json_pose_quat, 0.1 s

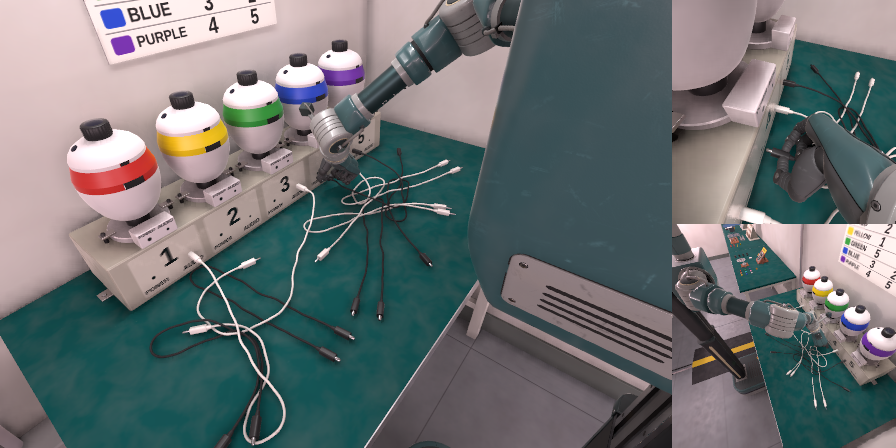R 606 -320 32, 45 13 -88, -11 -97 -21, 0, tips 18 35 106, 18 56 108, 7 45 62, -10 43 56, -22 43 50. Base. Camera 63 285 538, 51 -59 -62, -78 -63 -3
{"arm": {"position": [0.606, -0.320, 0.032], "rotation": [0.088, -0.967, 0.080, -0.227], "gripper": 0.000, "thumb": [0.018, 0.035, 0.106], "index": [0.018, 0.056, 0.108], "middle": [0.007, 0.045, 0.062], "ring": [-0.010, 0.043, 0.056], "little": [-0.022, 0.043, 0.050]}, "base": [0.000, 0.000, 0.000]}

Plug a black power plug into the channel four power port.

{"arm": {"position": [0.614, -0.320, 0.032], "rotation": [0.086, -0.967, 0.075, -0.226], "thumb": [0.019, 0.046, 0.101], "index": [0.022, 0.043, 0.101]}}
